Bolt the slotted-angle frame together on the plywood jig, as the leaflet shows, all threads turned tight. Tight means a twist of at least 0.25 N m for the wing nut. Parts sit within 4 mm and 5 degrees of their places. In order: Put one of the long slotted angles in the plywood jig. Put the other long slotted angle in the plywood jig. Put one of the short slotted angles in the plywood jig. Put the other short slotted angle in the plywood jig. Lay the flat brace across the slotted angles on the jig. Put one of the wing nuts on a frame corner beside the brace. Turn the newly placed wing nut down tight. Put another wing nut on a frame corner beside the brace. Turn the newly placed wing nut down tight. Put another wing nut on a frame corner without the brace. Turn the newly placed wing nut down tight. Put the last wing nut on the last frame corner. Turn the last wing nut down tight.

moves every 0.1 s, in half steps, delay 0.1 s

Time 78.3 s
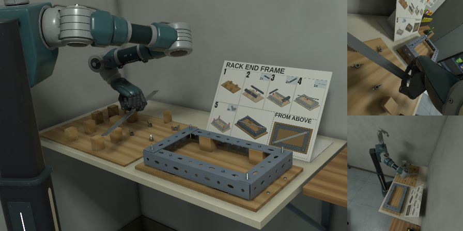C520 R454633626499600500590500457009t517530607i518564608m506544567r490541560l478541554e498565602

R532496394498566500500e543482413
R546496393498566500500
R564494394498564500500
R576494398498562502500
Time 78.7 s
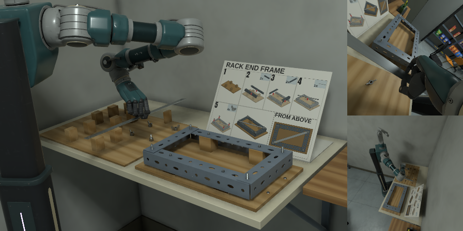C520 R462633604499600500561500421009t517530607i518564608m506544567r490541560l478541554e507561586

R589494405498556502500
R597494412498550500500
R604494420500544500500
R606494426500540500500
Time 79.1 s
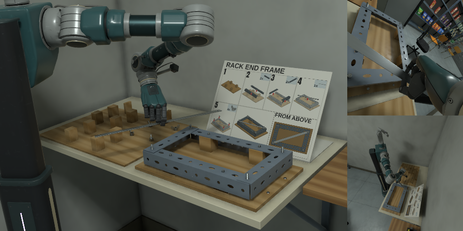C520 R482632585497600500525500403009t517530607i518564608m506544567r490541560l478541554e512548554

R608494430500538500500e475452403
R610494430500536500500e474460421
R606494432500536500500e474472435
R599496436500534500500
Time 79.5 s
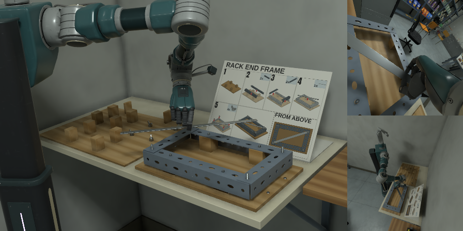C520 R506632570496600501498501400009t517530607i518564608m506544567r490541560l478541554e508537532

R577510452500526498500
R554524465500518498500
R527532482498510498500
R510530493
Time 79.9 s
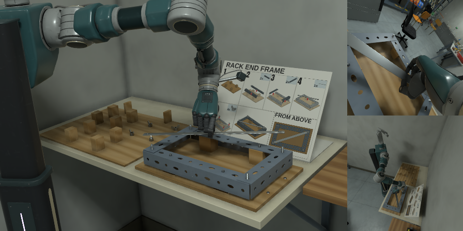C520 R521635560496600502480501402009t517530607i518564608m506544567r490541560l478541554e505534527

R500518500
R498506500
hold
hold
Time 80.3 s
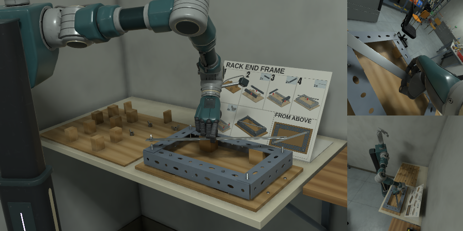C520 R522639560497600501480500402009t517530607i518564608m506544567r490541560l478541554e506535530

hold
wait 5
R498498502
hold
hold
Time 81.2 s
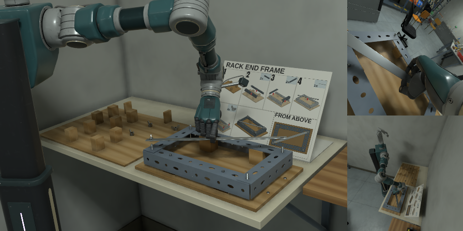C520 R522639561497600501480500402009t517530607i518564608m506544567r490541560l478541554e506535530

hold
R498504498506500500500
R498510498512502499500
R500512498514502499500
R500510498514502499500
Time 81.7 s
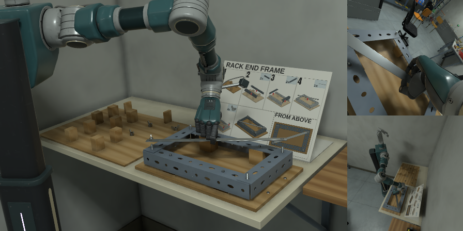C520 R522640561497600505479504402009t517530607i518564608m506544567r490541560l478541554e506535529

R500510498514502499500
R498510498512502499500
hold
R498498500502500500500
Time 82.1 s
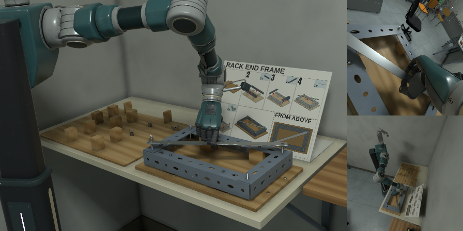C520 R522643561497599514478514403009t517530607i518564608m506544567r490541560l478541554e505534527

hold
R498498500
hold
hold
hold
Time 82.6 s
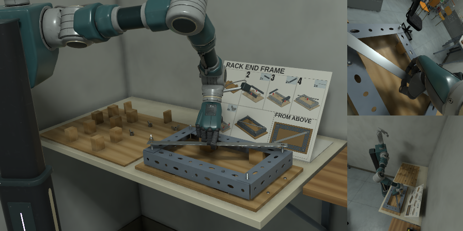C520 R522643561497599515478514404009t517530607i518564608m506544567r490541560l478541554e505534526

hold
R496496500500500498500
hold
R498500500
R498504500
